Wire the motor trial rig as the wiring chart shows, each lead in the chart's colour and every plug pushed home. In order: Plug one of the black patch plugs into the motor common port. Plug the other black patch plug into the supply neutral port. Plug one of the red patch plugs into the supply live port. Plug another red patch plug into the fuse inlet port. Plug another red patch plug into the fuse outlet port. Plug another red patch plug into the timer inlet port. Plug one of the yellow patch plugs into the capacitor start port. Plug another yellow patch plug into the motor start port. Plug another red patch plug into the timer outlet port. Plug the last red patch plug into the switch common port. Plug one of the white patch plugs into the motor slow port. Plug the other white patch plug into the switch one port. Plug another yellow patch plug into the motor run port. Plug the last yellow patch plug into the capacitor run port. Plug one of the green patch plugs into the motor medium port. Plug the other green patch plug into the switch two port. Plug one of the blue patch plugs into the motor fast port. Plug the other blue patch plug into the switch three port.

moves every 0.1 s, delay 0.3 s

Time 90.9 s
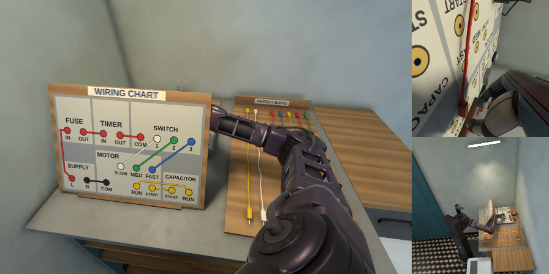C542 R485606395528557577406500534012t512523605i513557605m505537562r492534555l482533550e555582325 E455542

R500503500
R500501499
hold
hold
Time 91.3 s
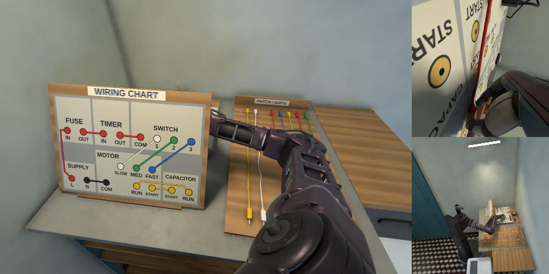C542 R485609395527557578406500533012t512523605i513557605m505537562r492534555l482533550e555583325 E455542

Rt500505500i500495500
hold
Rt500505500i500495500
Rt500505500i500494500
Rt500504500i500495500
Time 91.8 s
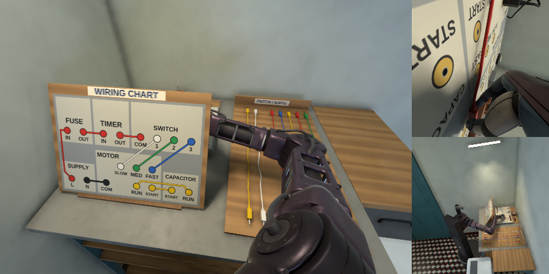C542 R485609395527557578406500533007t512526605i513554606m505537562r492534555l482533550e555583325 E455542

Ri501494500
Rt501505498i501494498
Rt501511496i502489496m500500498r500500498l500500498
Rt502516494i503485493m500500497
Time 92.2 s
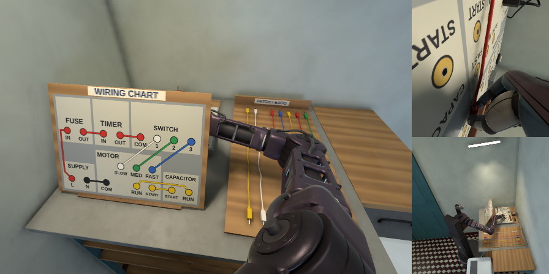C542 R485609395527557578406500533003t512528605i513550606m505537562r492534555l482533550e555583325 E455542

Ri502486494r500500497
Rt501516494i502485494m500500497l500500498
Rr500500498
Rm500500497r500500498l501500498
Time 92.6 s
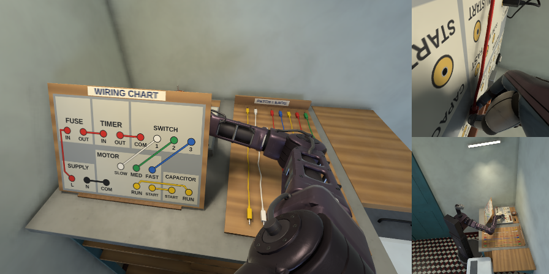C542 R485609395527557578406500533001t513529604i514548605m505537560r492533554l482533548e555583325 E455542

hold
R501496501t502515495m500500497r500500498l500501498
R504491505
R510484508m501500498r500500498l500500498
